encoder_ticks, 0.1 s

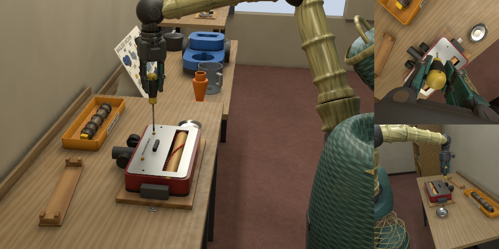R joints 163 30 25 97 146 80 90, 681 -284 211, 0 0 -100, -91 -42 0, 31. Torso joints 404. Camera 432 1051 744, 9 -89 -44, -99 -11 2
3898,2388,2329,3147,3707,2962,3073,31,404

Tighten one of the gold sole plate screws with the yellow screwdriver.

3868,2437,2399,3146,3653,3000,2831,21,404
